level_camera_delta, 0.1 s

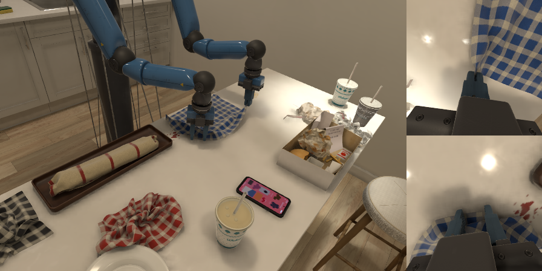R 38 624 770, 0 100 0, -100 0 1, 36. L 247 578 969, 6 100 -6, -84 9 54, 3. Base. Camera 1560, 6 63 78, 100 -9 0

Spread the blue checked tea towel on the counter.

R500501500 L500500500500500500501 B500500500
